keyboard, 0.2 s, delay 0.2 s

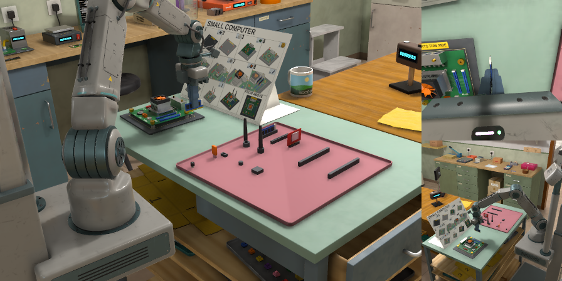R -83 543 1495, 0 100 0, 59 0 -81, 2. Base. Camera 626, -2 41 91, 100 6 0

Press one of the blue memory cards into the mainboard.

> a32 f9 w17 x2
